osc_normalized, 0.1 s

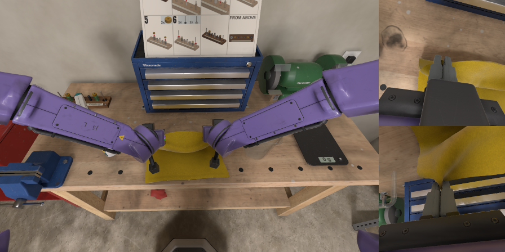R 510 -89 1020, 67 1 -74, -1 100 0, 6. L 492 127 1019, 66 4 -75, 6 -100 0, 6. Base. Head 0 52. Camera 124 0 1542, 62 0 -79, 0 -100 0

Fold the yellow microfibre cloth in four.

[-0.065, -0.009, -0.029, -0.002, -0.010, 0.006, 0.85, -0.072, -0.002, -0.032, -0.001, -0.008, -0.012, 0.85, 0.000, 0.000, 0.000, 0.000, 0.000]
